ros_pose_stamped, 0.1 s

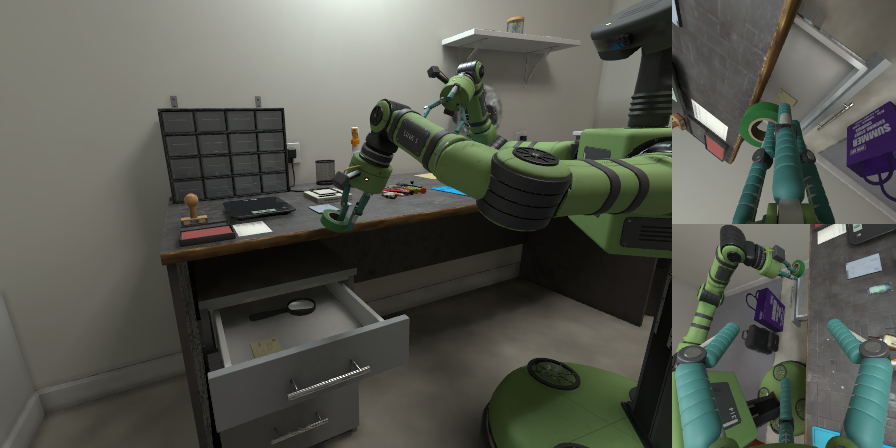R 449 -111 508, 27 79 -55, 94 -34 -3, 102. L 614 202 293, 42 -8 -90, -89 -22 -40, 17. Camera 385 865 483, 35 -90 -27, -94 -35 -3
right_pose: {position: {x: 0.4488, y: -0.1111, z: 0.5078}, orientation: {x: -0.726, y: -0.499, z: -0.380, w: 0.282}}
right_gripper: {position: 0.1019}
left_pose: {position: {x: 0.6142, y: 0.2019, z: 0.2930}, orientation: {x: -0.756, y: 0.617, z: -0.194, w: 0.106}}
left_gripper: {position: 0.0170}

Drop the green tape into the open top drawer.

right_pose: {position: {x: 0.4488, y: -0.1112, z: 0.5076}, orientation: {x: -0.726, y: -0.499, z: -0.380, w: 0.282}}
right_gripper: {position: 0.1020}
left_pose: {position: {x: 0.6140, y: 0.2263, z: 0.2358}, orientation: {x: -0.816, y: 0.533, z: -0.205, w: 0.086}}
left_gripper: {position: 0.0001}
